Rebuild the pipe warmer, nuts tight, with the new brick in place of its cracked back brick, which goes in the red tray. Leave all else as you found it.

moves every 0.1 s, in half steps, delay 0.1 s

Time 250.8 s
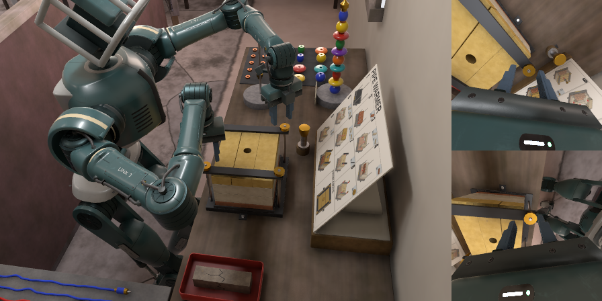C542 R473693452500600500401500485043e463649378 L529693489500600500586500551043e501636560

R496500501
hold
hold
R500514502500480500500 L500514500500480498500
R500530502500460500497 L500530498500460498497
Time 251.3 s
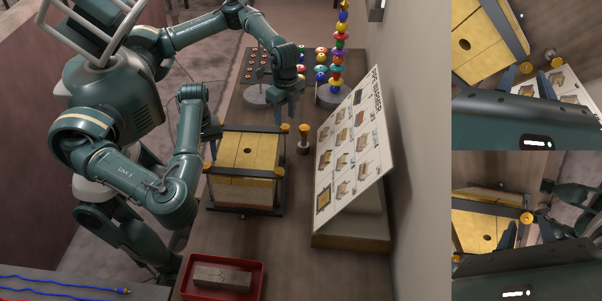C542 R472693452500600500402500478043e463649379 L530693489500600500579500561043e501636558

R502534502500454500500 L500536498498454500500
R502530502500458500477 L500530498498458502478
R500518502500474500500 L500516500500474500500
R498506500
L500502500
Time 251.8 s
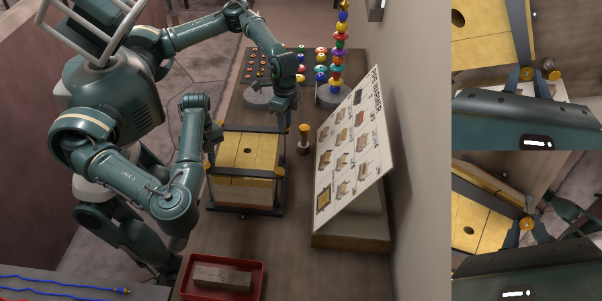C542 R472700453500600500415500447028e463654379 L530700488500600500554500584028e502638558

hold
hold
R500502500500542500500e500494498 L500502500500542500500
R500502500500582500500 L500502500502584500500
R500500500500500500500 L500500500500500500500
hold
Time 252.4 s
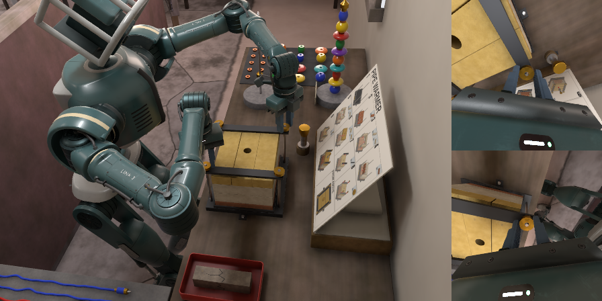C542 R472700453500600500403500475027e463654379 L530700489500600500576499565029e502639558

hold
hold
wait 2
R500500500500544500500
R500500500500590500500
R500500500500606500500
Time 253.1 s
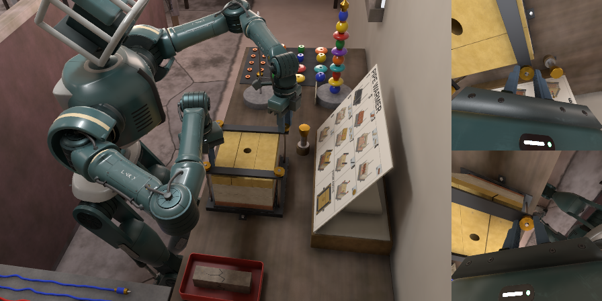C542 R472700453500600500405500470027e463654379 L530700488500600500563500578028e502639558

R500500500500606500500
R500500500500606500500
R500500500500608500500e498486498
R500500500500608500500 Le498498502
R500500500500602500500
